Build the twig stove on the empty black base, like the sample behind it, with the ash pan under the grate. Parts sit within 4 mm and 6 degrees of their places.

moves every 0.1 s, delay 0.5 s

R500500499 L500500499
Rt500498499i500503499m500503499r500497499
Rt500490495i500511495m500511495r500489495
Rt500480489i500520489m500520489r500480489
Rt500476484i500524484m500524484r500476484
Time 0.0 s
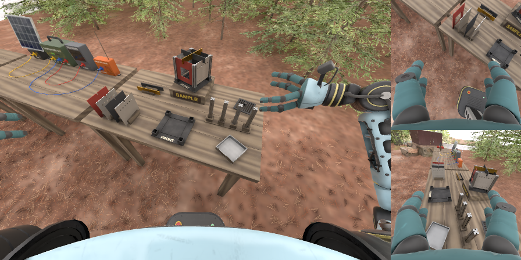C553 R562565344420530552550486585112t519434631i519566631m481566631r481434631e615588251 L391552292486580558595494531112t519566631i519434631m481434631r481566631e385556202

Rt500481486i500520485m500520485r500480485
Ri500512490m500512490r500488490
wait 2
Rt500501501i500499501m500499501r500501501
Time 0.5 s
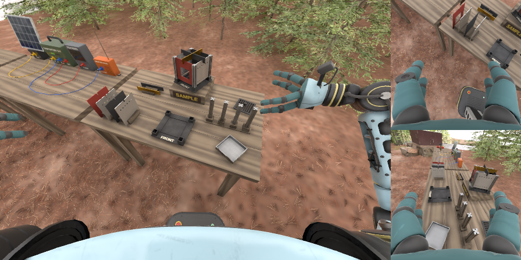C553 R562566344420530552550486585112t519416621i519582623m481582623r481418623e615588251 L391552292486580558595495531112t519566631i519434631m481434631r481566631e385556202

R498502498498501498500t500513509i500487509m500487509r500513509
R496505497495502495500
R493510495491504491500t500512508i500488508m500488508r500512508
R490514494487506488500t500501500i500500499m500500499r500500499
R489517492485507485500t500504502i500492504m500492504r500507504
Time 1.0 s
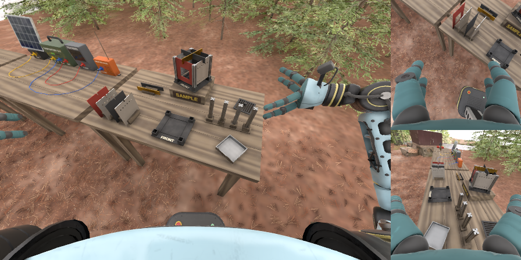C553 R562566344420530552550486585112t519406613i519594613m481594613r481406613e615588251 L391552292486580558595495531112t519566631i519434631m481434631r481566631e385556202

R487518492484507484500t500505503i500498501m500498501r500502501
R487519492483507483500t500504502i500496502m500496502r500504502
R488520492483508483500t500504502i500494503m500494503r500507504
R489520492483508483500t500513505i500479509m500479509r500522509
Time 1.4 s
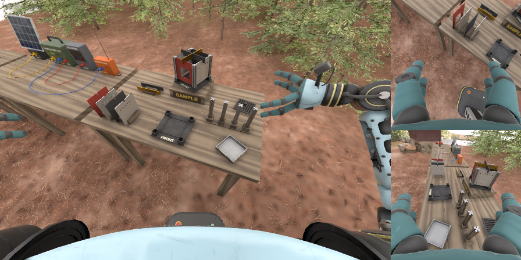C553 R560568343423538552552489585112t519419622i519582622m481582622r481418622e618584250 L391552292486580558595495531112t519566631i519434631m481434631r481566631e385556202

R489520492483508483500t500503501i500496502m500496502r500505502
R488521492483508483500t500508504i500487505m500487505r500513505
R487524493483508483500t500493497i500509496m500509496r500491496
R487529493483508483500t500494498i500508497m500508497
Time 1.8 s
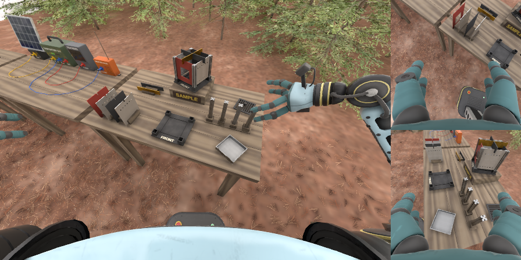C553 R556574341436560548557494582112t519423624i519579623m481579623r481421623e623573254 L391552292486580558595495531112t519566631i519434631m481434631r481566631e385556202

R487535493483508483500
R487544493483508483500r500495498
R487553493483507484500
R488561493485506486500
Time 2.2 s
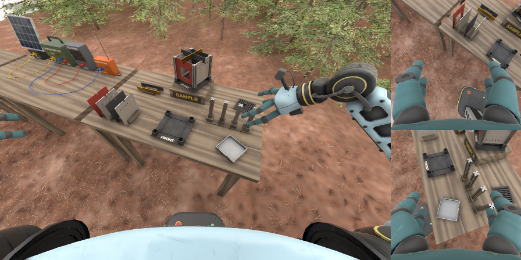C553 R553582339453578540563498577112t519431628i519567629m481567629r481434629e621571263 L391552292486580558595495531112t519566631i519434631m481434631r481566631e385556202

R490567494488505488500
R493570495491504490500
R495570495494503493500
R497563496496502496500e491521493
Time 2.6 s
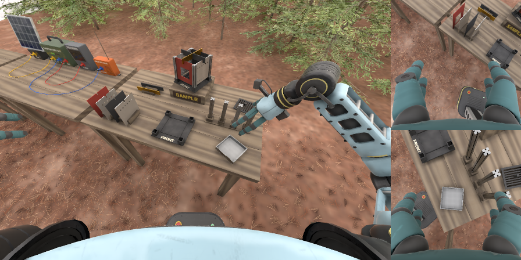C553 R549594336472592527570500572112t519424625i519575626m481575626r481425625e614575274 L391552291486580558595495531112t519566631i519434631m481434631r481566631e386556202

R499554497
R500540498
R501526499
R501513499
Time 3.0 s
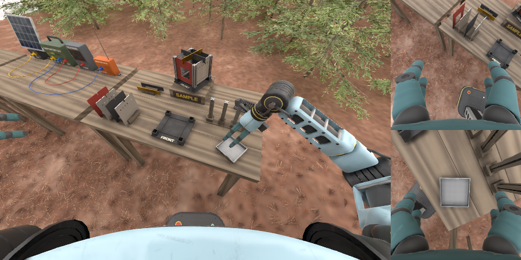C553 R547613335484597516574501568112t519424625i519576625m481576625r481424625e609580276 L391552291486580558595495531112t519566631i519434631m481434631r481566631e386556201

hold
hold
R500500499
hold
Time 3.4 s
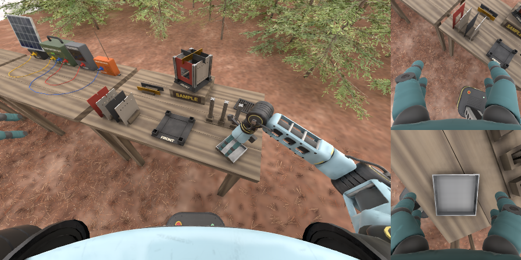C553 R546631334488599512575501566112t519424625i519576625m481576625r481424625e607586275 L391552291486580558595494531112t519566631i519434631m481434631r481566631e386556201

hold
hold
hold
R501499498
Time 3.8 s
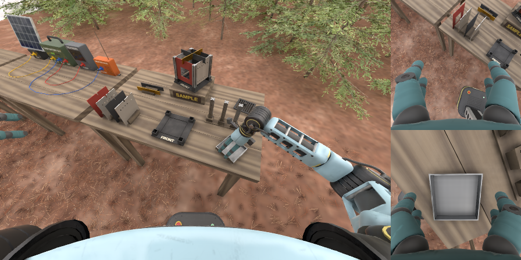C553 R546635334488598513575500566112t519424625i519576625m481576625r481424625e607587274 L391553292486580558595494531112t519566631i519434631m481434631r481566631e386556201

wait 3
R501503499t500506503i500494503m500494503r500505503
R501507499
R501513500t500505503i500495503m500495503r500505503
R500517500500500499500t500503502i500496502m500496502r500505503
R500517499t500503502i500497502m500497502r500505503
R500515499t500504502i500496502m500496502r500505502
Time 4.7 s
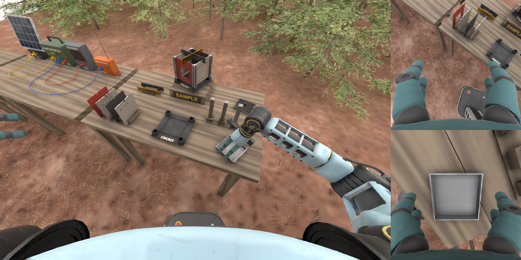C553 R546635334488598513575500566112t519424625i519576625m481576625r481424625e607587274 L391553292486580558595494531112t519566631i519434631m481434631r481566631e386556201

R500510499t500504502i500497502m500497502r500505502
Rt500504501i500496501m500496501r500505501
Rt500505501i500497501m500497501r500507501
Rt500506500i500494500m500494500r500502500
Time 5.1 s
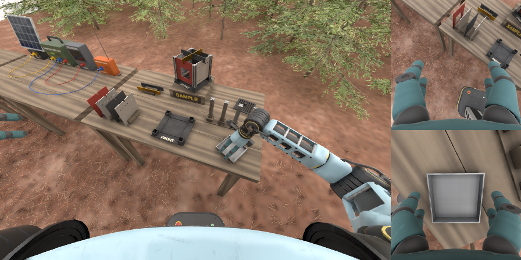C553 R546638334488598513575500566112t519430628i519570628m481570628r481429628e606588273 L391553292486580558595494531112t519566631i519434631m481434631r481566631e386556201

Rt500505500i500494500m500499500r500500501
Rt500501501i500498501m500498501r500503501 L501499499
R501499499t500513503i500481505m500480505r500523504
Rt500526504i500462505m500460505r500542503
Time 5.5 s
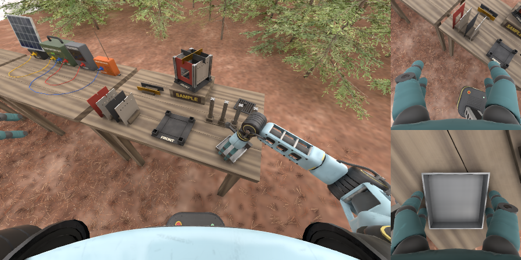C553 R546642334489599513575500566112t519435631i519566631m481566631r481435631e606589273 L391553292486580558595494531112t519566631i519434631m481434631r481566631e386556201

Rt500536502i500447500m500446500r500555498
Rt500534502i500446499m500445500r500553498
hold
Rm500446500
R501496499
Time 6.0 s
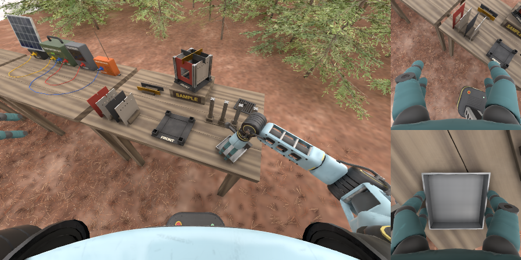C553 R546642334489599513575500566106t519440631i519562631m481563631r481439632e606589273 L391552292486580558595494531112t519566631i519434631m481434631r481566631e386556202

R500488499
R500477499
R500465499
R500454499
R501444499
R501437500
R500434499
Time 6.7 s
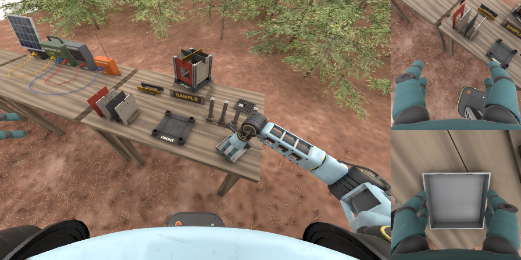C553 R546641334489599513575500566105t519441631i519562631m481563631r481440632e606588273 L391552292486580558595495531112t519566631i519434631m481434631r481566631e385556201

R500433499
R500434499e500475519
R500441499e503470517
R500452499e505468514
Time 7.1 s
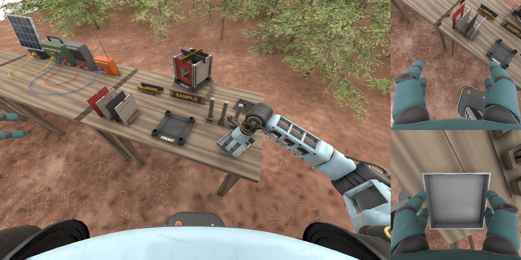C553 R546626334489599513575500566105t519441631i519562631m481563631r481440632e607583276 L391552291486580558595494531112t519566631i519434631m481434631r481566631e385556201

R501467499e505473509
R501481499
hold
hold
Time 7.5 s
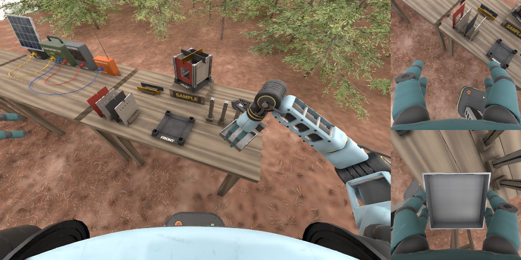C553 R546606334489599513575500566105t519441631i519562631m481563631r481440632e607576282 L391552291486580558595495531112t519566631i519434631m481434631r481566631e385556201

hold
hold
hold
B505504500
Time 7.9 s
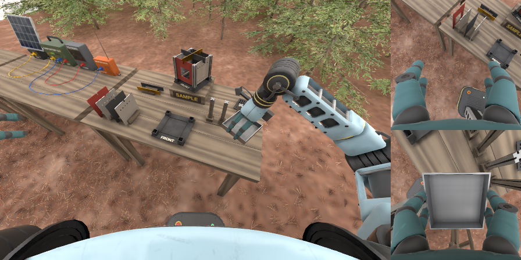C553 R546596334489599513575500566105t519441631i519562631m481563631r481440632e609569284 L391552291486580558595495531112t519566631i519434631m481434631r481566631e386556201

B514511500
B524519501
Rr500551498 B533527501
B541533501
B546537501
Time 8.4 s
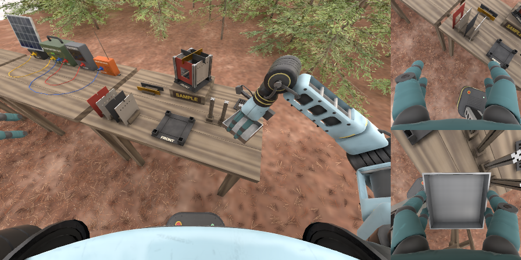C553 R546596334489599513575500566105t519441631i519562631m481563631r481440632e608569285 L391552291486580558595495531112t519566631i519434631m481434631r481566631e385556202

B550539501
B551541501
B550541501
B547538501
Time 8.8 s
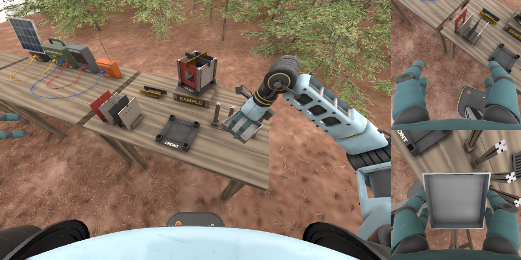C552 R546596334489599513575500566105t519441631i519562631m481563631r481440632e609569283 L390552292486580558595495531112t519566631i519434631m481434631r481566631e386556200

B543534501
B537529501
B528522500
B518515500
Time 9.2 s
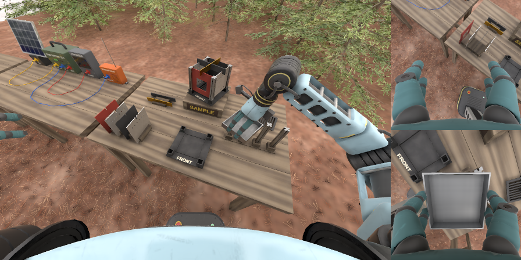C553 R546596334489599513575500566105t519441631i519562631m481563631r481440632e608569284 L391552291486580558595495531112t519566631i519434631m481434631r481566631e385556201

B509507500
hold
hold
R501499499
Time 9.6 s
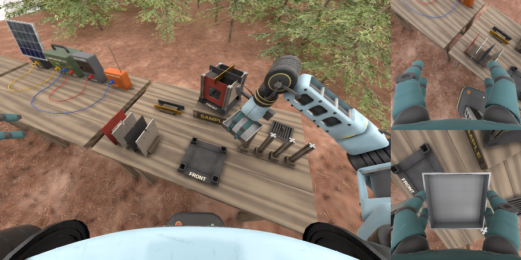C553 R546596333489599512575500566105t519441631i519562631m481563631r481440632e610569282 L391553291486581558595494531112t519566631i519434631m481434631r481566631e387556200

hold
hold
hold
hold
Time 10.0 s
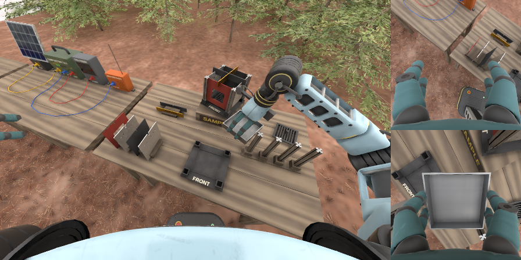C553 R546596334489599513575500566105t519441631i519562631m481563631r481440632e609569283 L391552291486580558595494531112t519566631i519434631m481434631r481566631e386556201

hold
hold
hold
R494502495500497500500
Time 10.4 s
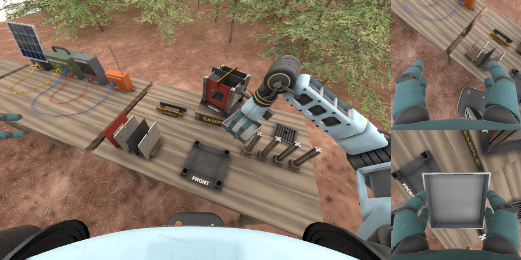C553 R546596334489599513575500566105t519441631i519562631m481563631r481440632e609569284 L391553291486580558595494531112t519566631i519434631m481434631r481566631e386556201

R486507490500494500500
R474514482500488500500
R463520476500484500500i500445499r500550499
R455525471500480500500
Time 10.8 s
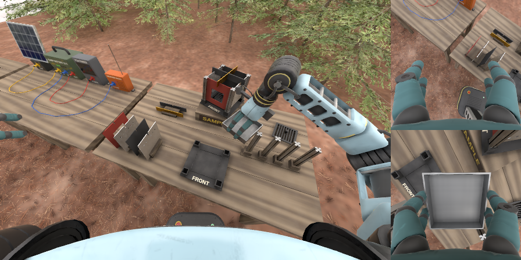C553 R546596334489599513575500566105t519441631i519562631m481563631r481440632e608569284 L391552291486580558595495531112t519566631i519434631m481434631r481566631e385556201

R452528469500479500500
R452531469500479501500
R454535470500480501500
R459542472500481501500
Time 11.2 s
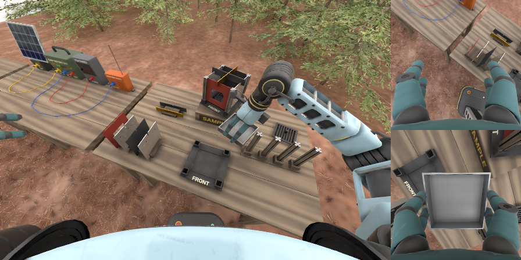C553 R541599331488599512569500572105t519441631i519562631m481563631r481440632e607571284 L391552291486580558595495531112t519566631i519434631m481434631r481566631e385556201

R465546476500484501500
R476545483500489501500
R486540489500493500500
R494530494
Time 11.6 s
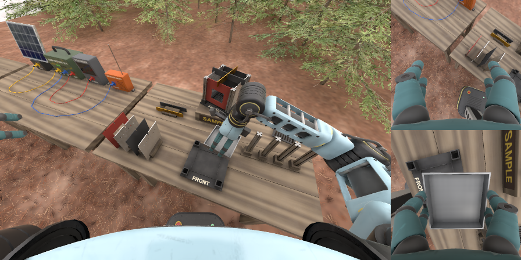C553 R526609322486599509551499586105t519441631i519562631m481563631r481440632e601576288 L391552291486580558595495531112t519566631i519434631m481434631r481566631e386556201

R499520497
R501510499
hold
R501500499
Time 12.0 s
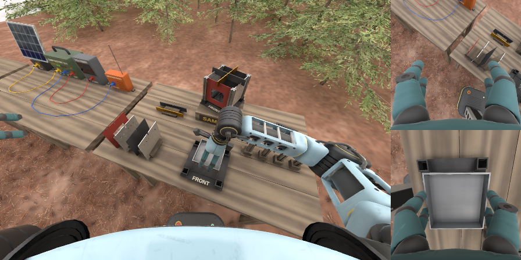C553 R515623315485599506536500593105t519441631i519562631m481563631r481440632e595583289 L391553291486580558595494531112t519566631i519434631m481434631r481566631e386556201

hold
hold
R501506499500500501500
R501513499
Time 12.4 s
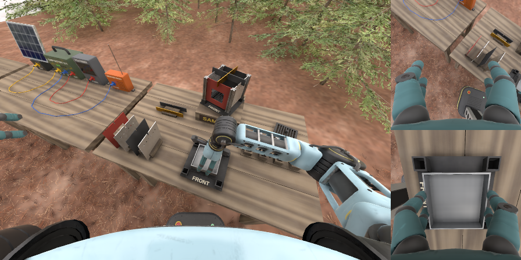C553 R514630314485599506534500594105t519441631i519562631m481563631r481440632e594585287 L391552291486580558595494531112t519566631i519434631m481434631r481566631e386556201

R502518499500501501500
R502519499
R501516499
R501513499
hold
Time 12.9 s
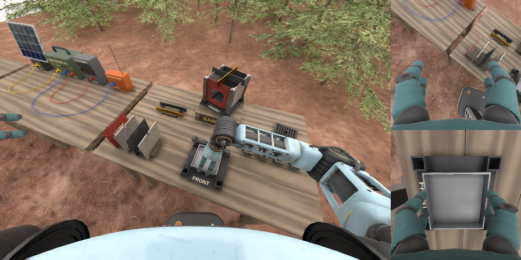C553 R514631314484599506534500594105t519441631i519562631m481563631r481440632e594586287 L391552291486580558595494531112t519566631i519434631m481434631r481566631e386556201

R501503499
hold
hold
R501501499t500525503i500458503m500459503r500537502
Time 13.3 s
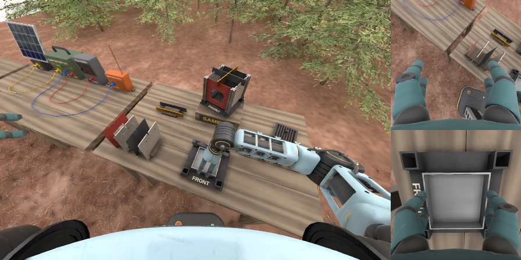C553 R514638314484599506535500594105t519441631i519562631m481563631r481440632e595588285 L391552291486580558595494531112t519566631i519434631m481434631r481566631e386556201

R501500499t500508502i500486504m500486504r500512503
R501494499t500499500i500501500m500501500r500499500
R501487499t500497500i500503500m500503500r500497500
R501480499t500495500i500504499m500504499r500495500
R501478499t500484493i500513493m500513492r500485493
R500484499t500487494i500510494m500510494r500488494
Rm500507496
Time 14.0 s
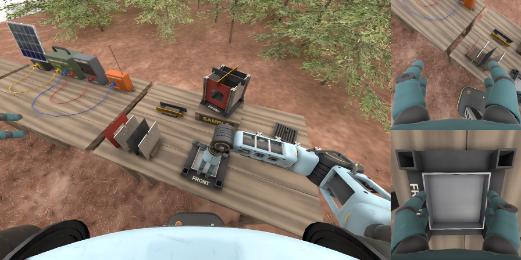C553 R514639314484599506535500594107t519440631i519563631m481564631r481439631e595588285 L391553292486580558595494531112t519566631i519434631m481434631r481566631e386556202

R501496499m500502499
R501498499
R501499499
hold
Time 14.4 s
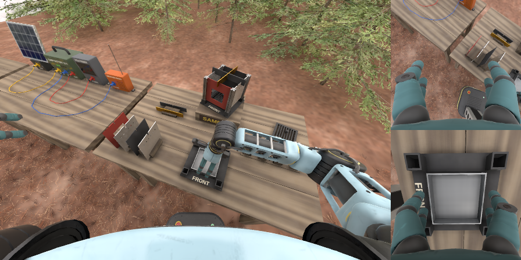C553 R514633314484598506535500594112t519429628i519571628m481572627r481430629e595586287 L391553292486580558595494531112t519566631i519434631m481434631r481566631e386556202

R501494499t500512506i500490506m500487506r500512506
R501485499t500513506
R504470500t500512504i500490505m500488505r500512505e501493504
R509454502500502500500t500511501i500489502m500492502r500510502e503487507
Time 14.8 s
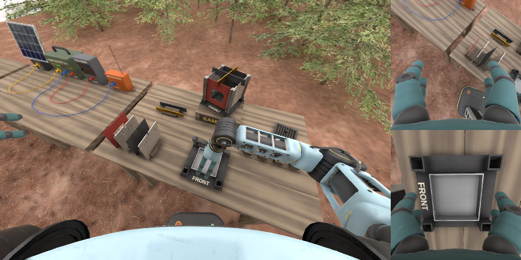C553 R514632314484599506535500594112t519424625i519576625m481576625r481424625e595586287 L391553292486580558595494531112t519566631i519434631m481434631r481566631e386556201

R517443505500504500500t500513500i500489501m500486501r500513501e508482507
R527439508500507500500t500512500i500487500m500487500r500512500
R539444512499510500500t500512500i500488500m500488500r500511500
R549451516499512500500t500512500i500488500m500489500r500510500
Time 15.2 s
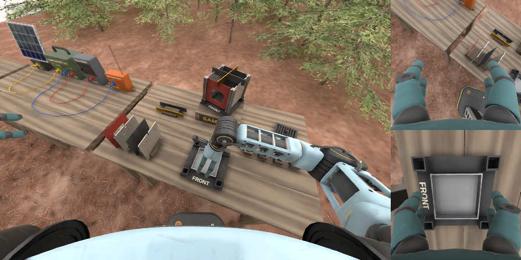C553 R514629314484599506535500594112t519435631i519568630m481567630r481433630e595585287 L391553292486580558595494531112t519566631i519434631m481434631r481566631e386556201

R558461519499515499500t500512500i500488500m500488500r500511500
R563470521499516499500t500512500i500488500m500488500r500511500
R567479522499517499500t500512500i500488500m500489500r500511500
R568486522499518499500t500512500i500488500m500488500r500511500
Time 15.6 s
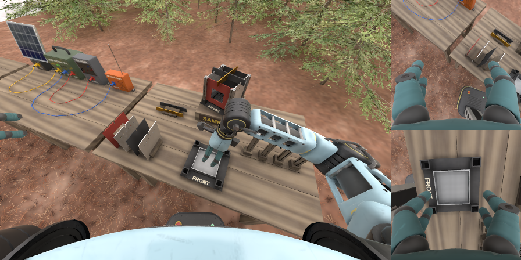C553 R519612316484598507540500592089t519449631i519555631m481553631r481447632e597580289 L391552292486580558595494531112t519566631i519434631m481434631r481566631e386556202

R569492523499518499500t500505500i500488500m500488500r500511500
R570497523500518498500i500493500m500498500r500507500
R570501523500518498500t500508498i500489498m500489498r500512498
R570504523500518498500t500502500i500496500m500496500r500505500
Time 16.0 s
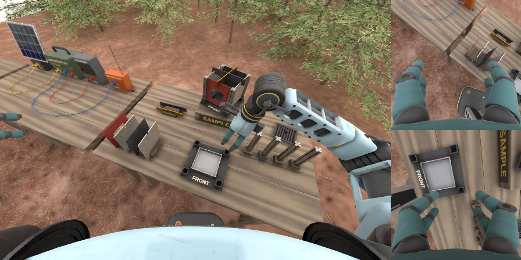C553 R537600323485599508554501584061t519464631i519541631m481540631r481459632e607572285 L391552292486580558595494531112t519566631i519434631m481434631r481566631e385556202

R570506523500518499500t500507498i500489497m500487497r500511497
R569509523500518499500t500498501i500501501m500500501r500500501
R569511522500518499500
R568514522499518498500i500504501m500504501r500496501
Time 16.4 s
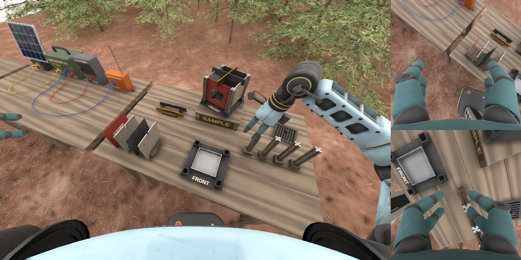C553 R562597332488599510571501570039t519473631i519528631m481530631r481471631e618566273 L391552292486580558595494531112t519566631i519434631m481434631r481566631e385556202

R567517522499518498500r500498500
R566521522500517498500
R564526522500517498500
R562532521500516498500
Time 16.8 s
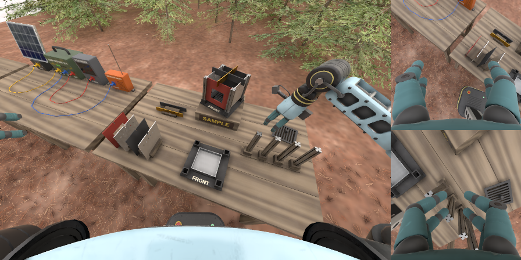C553 R584600339490599511583502555033t519475631i519524631m481524631r481476631e622563266 L391552292486580558595494531112t519566631i519434631m481434631r481566631e385556202

R556540519500515498500
R549549516500513498500
R538553512500510498500
R525553508
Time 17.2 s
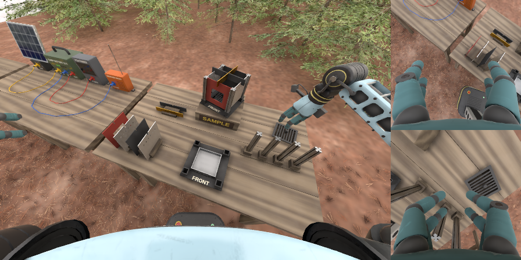C553 R602605346493599512592502540036t519474631i519526631m481526631r481474631e622563266 L391552292486580558595494531112t519566631i519434631m481434631r481566631e385556202

R513545504501503499500
R505533501501502499500
R501520500
hold
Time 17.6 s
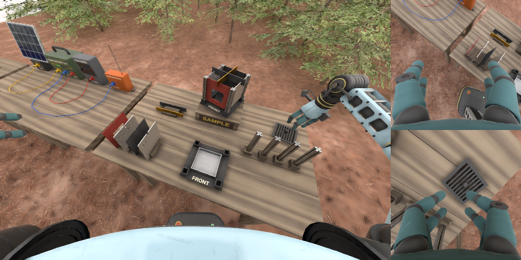C553 R622620353496599512597501524036t519474631i519526631m481526631r481474631e619567270 L391552292486580558595494531112t519566631i519434631m481434631r481566631e385556202

hold
hold
hold
hold
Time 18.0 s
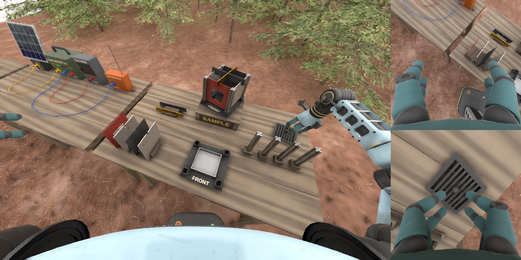C553 R625631354497599512598501521036t519474631i519526631m481526631r481474631e617570271 L391552291486580558595495531112t519566631i519434631m481434631r481566631e385556201

R500500499
Rt500505500i500495500m500495500r500505500
R500503499
R500507499t500505500m500495500r500505500
R499513499t500505500i500495500m500495500r500505500
R500517499t500505500i500496500m500495500r500505500
